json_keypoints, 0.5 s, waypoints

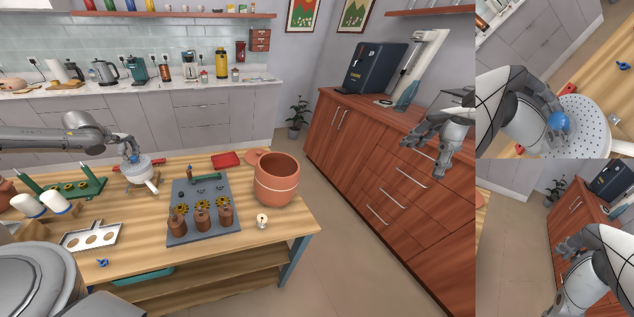R 567 -290 372, 0 0 -100, 100 0 0, 104, tips 9 -10 133, 25 112 135, 7 113 135, -11 113 131. L 534 642 167, -1 -1 -100, -97 -25 1, 23, tips 15 -31 134, 26 -70 135, 6 -70 135, -11 -46 60. Base. Head 18 38. Camera 136 28 610, 75 24 -62, 31 -95 0
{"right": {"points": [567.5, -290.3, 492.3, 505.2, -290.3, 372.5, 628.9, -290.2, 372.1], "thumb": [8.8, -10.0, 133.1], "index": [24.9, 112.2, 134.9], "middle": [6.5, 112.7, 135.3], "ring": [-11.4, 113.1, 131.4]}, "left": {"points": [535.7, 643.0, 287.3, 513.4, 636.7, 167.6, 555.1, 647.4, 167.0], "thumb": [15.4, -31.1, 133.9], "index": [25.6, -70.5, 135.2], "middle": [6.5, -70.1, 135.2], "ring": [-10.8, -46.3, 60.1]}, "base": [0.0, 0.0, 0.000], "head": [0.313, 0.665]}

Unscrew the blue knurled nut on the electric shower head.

{"right": {"points": [567.3, -290.7, 492.2, 505.1, -290.6, 372.4, 628.8, -290.5, 372.1]}, "left": {"points": [535.0, 641.3, 287.0, 530.0, 627.9, 167.1, 539.1, 654.2, 167.0], "thumb": [16.4, -60.1, 122.9], "index": [23.1, -54.2, 130.1], "middle": [6.1, -54.7, 128.4], "ring": [-10.7, -45.4, 60.7]}, "base": [0.0, -0.2, 0.000]}
